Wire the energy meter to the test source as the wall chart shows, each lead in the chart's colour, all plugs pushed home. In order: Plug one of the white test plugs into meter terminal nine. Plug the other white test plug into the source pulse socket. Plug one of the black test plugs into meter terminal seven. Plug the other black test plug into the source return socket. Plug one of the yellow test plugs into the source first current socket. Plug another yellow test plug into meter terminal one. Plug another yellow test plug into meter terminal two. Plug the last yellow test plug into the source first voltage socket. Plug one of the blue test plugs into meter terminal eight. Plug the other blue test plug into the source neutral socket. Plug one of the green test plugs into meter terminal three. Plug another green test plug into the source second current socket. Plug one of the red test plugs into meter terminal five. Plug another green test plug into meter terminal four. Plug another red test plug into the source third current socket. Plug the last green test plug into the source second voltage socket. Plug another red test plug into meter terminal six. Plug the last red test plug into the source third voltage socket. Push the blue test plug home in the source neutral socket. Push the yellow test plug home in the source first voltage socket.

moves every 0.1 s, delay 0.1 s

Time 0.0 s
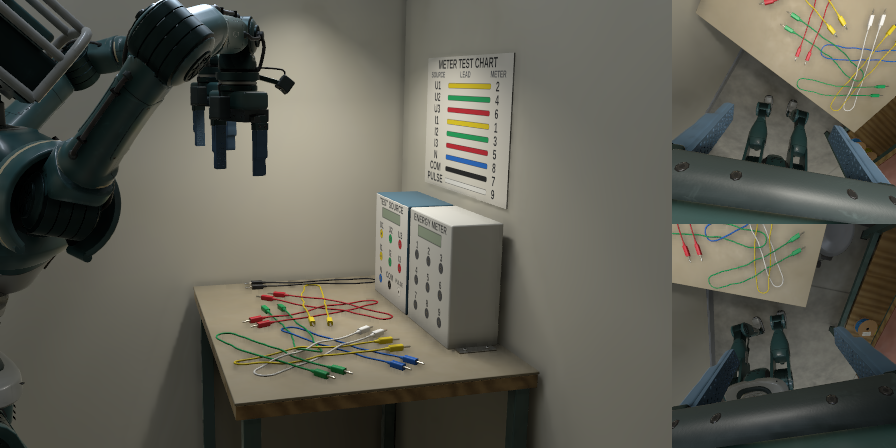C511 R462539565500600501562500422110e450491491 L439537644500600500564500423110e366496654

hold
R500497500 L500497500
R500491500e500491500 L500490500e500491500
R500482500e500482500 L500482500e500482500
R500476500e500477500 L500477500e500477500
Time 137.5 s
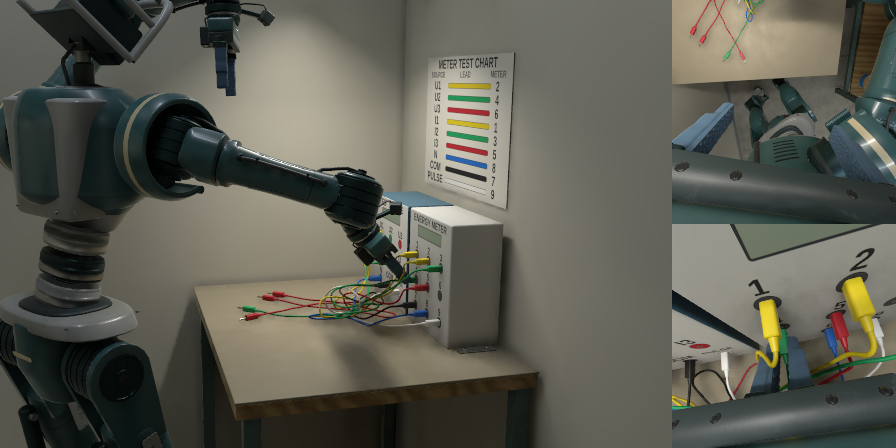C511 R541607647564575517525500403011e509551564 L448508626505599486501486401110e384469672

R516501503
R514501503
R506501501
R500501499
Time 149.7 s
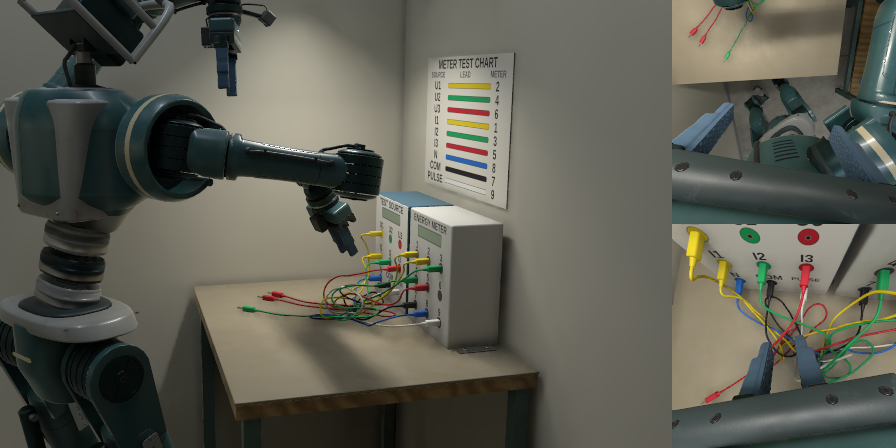C511 R507596669538587532564500423026e511542581 L449508626505599486501486401110e384470672

R453502497500447500500e502494476
R456504497499447500500e501496483
R457506498499446500500e501496490
R459509498500447501500
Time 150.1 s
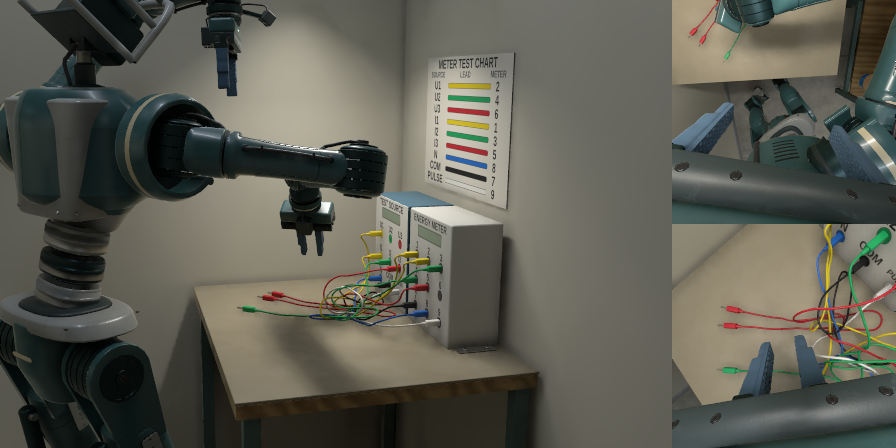C511 R490597667510587548598500480026e512540571 L449508626505599486501486401110e384470672

R461511499500448500500
R460515499500448500500
R459521499500448500500
R460527498500451499500
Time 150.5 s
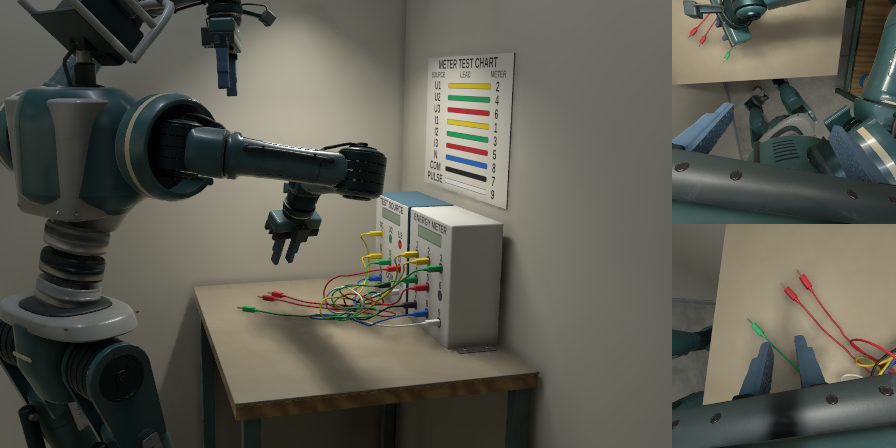C511 R472602667474588540584500555026e511541575 L449508626505599486501486401110e384470672

R467532498500465499500
R476534498500480500500e492517522
R487527499500492500500e495511511
R495517500
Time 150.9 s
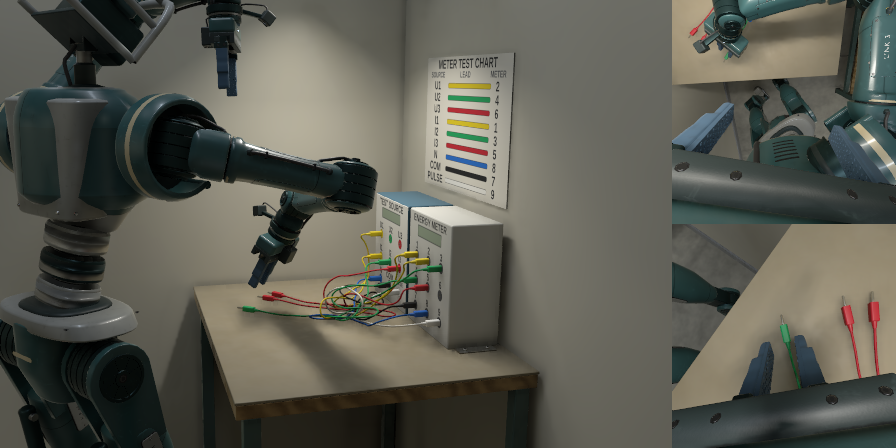C511 R458615666457588520544501590026e508549587 L449508626505599486501486401110e384470672

R499508500
hold
hold
hold
R499506501
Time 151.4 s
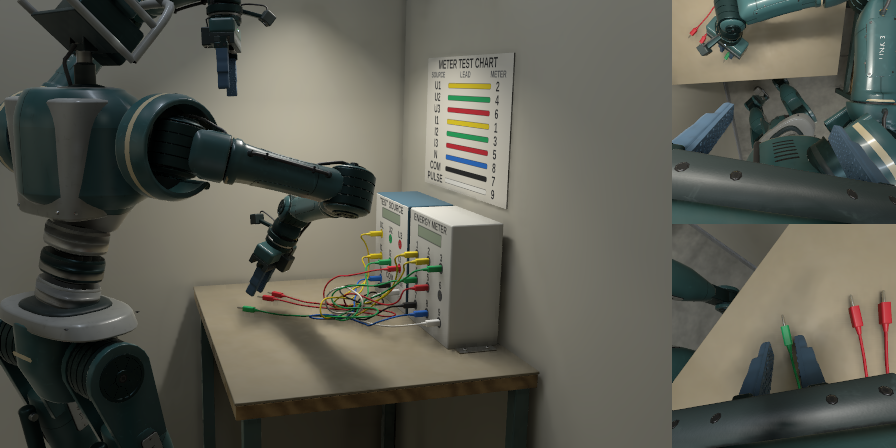C511 R457620666457588520543501590026e507551588 L449508626505599486501486401110e384470672

R497513502
R496519502
R496521503501500500500
R495519503
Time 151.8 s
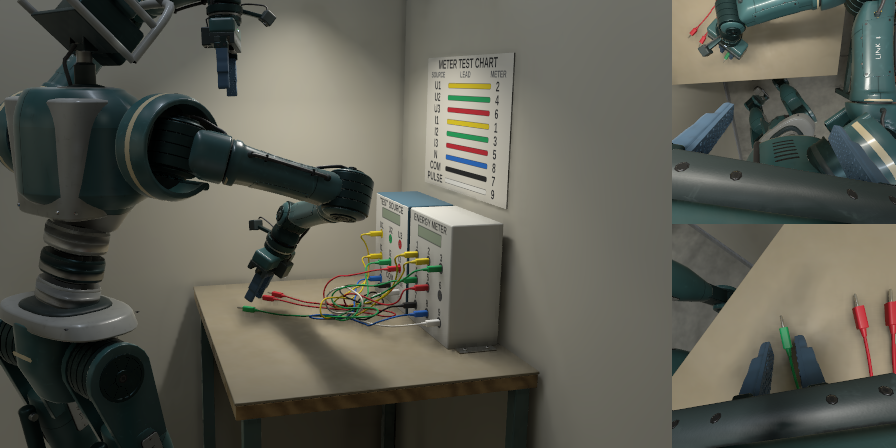C511 R456625667457588520543501590026e506553589 L449508626505599486501486401110e384470672

R496514502
R498509501500500501500
R499505501
R500503500500500500475
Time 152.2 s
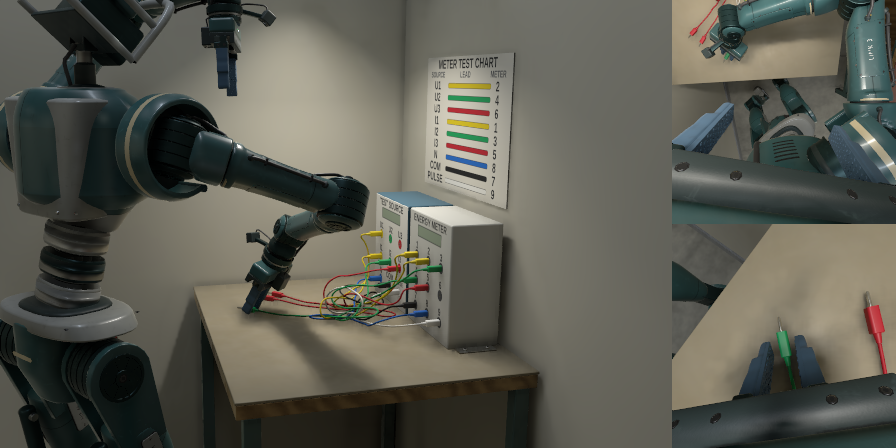C511 R454631667457588520543500590026e505557590 L449508626505599486501486401110e384469672

hold
hold
hold
hold
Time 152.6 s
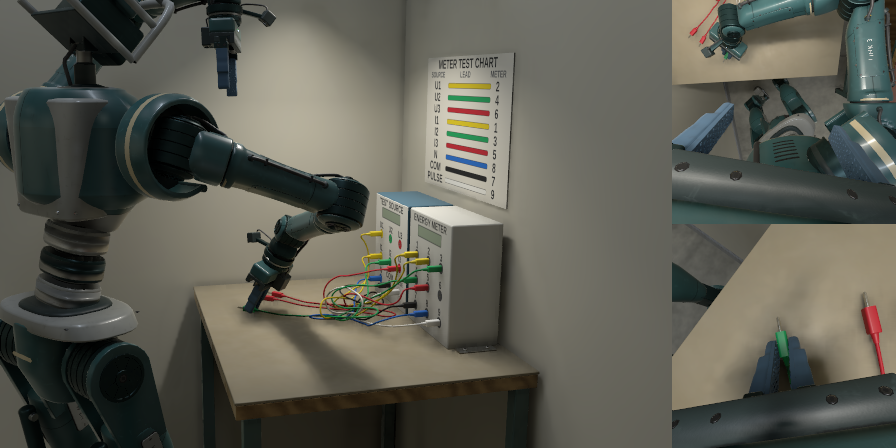C511 R454631668457588521543500590012e505557590 L449508626505599486501486401110e384469672

hold
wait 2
R499496499
R500485499
R504466501e507481498
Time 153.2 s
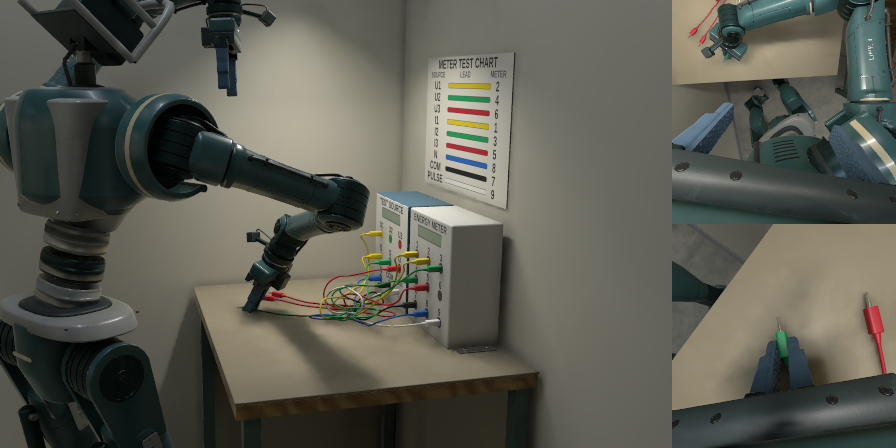C511 R454630668457588520543500590011e505557590 L449508626505599486501486401110e384470672

R508452502500501500500e510472495
R518442504500509500500
R526438507499519500500
R531447508499533501500
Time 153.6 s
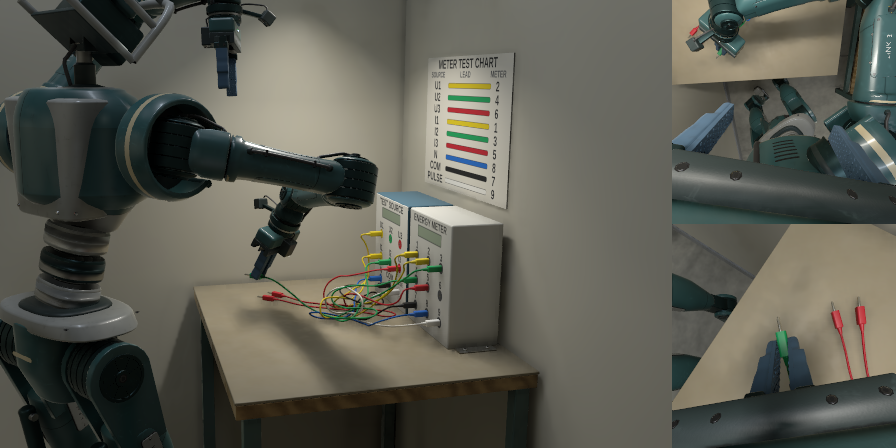C511 R460608669459588525551500586011e509547587 L449508626505599486501486401110e384470672

R534458509500545501500
R535469509500552500500
R533477508499553500500e502482494
R532483509499553500500
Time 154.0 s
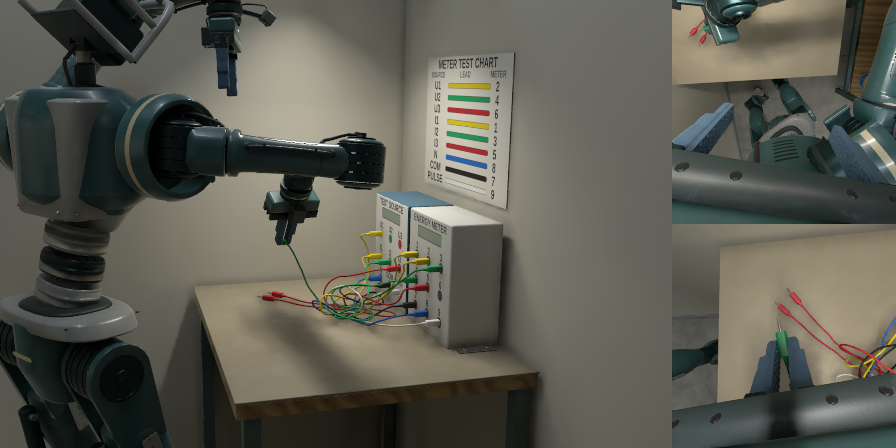C511 R474591672483588545594500535011e512537579 L449508626505599486501486401110e384470672

R533486509500553500500
R535490509500554501500
R536493510500553501500
R539496511500554500500e493495533
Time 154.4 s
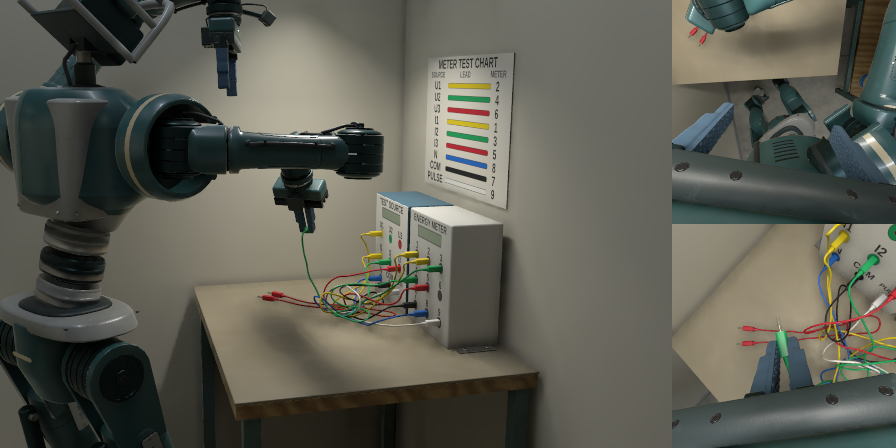C511 R489585676519588544591500459011e511533583 L449508626505599486501486401110e384470672

R542499511500553499500
R550505513500548499500
R554511514500540500500
R549516512500524500500
